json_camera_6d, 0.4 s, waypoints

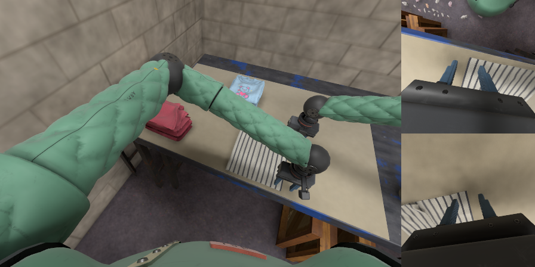R 431 28 821, -2 61 79, 91 34 -24, 46. L 327 202 687, -2 61 79, -91 -34 23, 49. Base. Head 0 52. Camera 1521, -1 -62 -79
{"right": {"position": [0.431, 0.028, 0.821], "rotation": [0.416, -0.717, 0.559, 0.909, 0.340, -0.240], "gripper": 0.046}, "left": {"position": [0.327, 0.202, 0.687], "rotation": [-0.411, 0.719, -0.560, -0.911, -0.339, 0.234], "gripper": 0.049}, "base": [0.000, 0.000, 0.000], "head": [-0.001, 0.899]}

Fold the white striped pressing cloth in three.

{"right": {"position": [0.431, 0.040, 0.837], "rotation": [0.416, -0.716, 0.561, 0.909, 0.340, -0.240], "gripper": 0.042}, "left": {"position": [0.326, 0.214, 0.702], "rotation": [-0.411, 0.717, -0.562, -0.911, -0.339, 0.234], "gripper": 0.042}, "base": [0.000, 0.000, 0.000], "head": [-0.001, 0.899]}
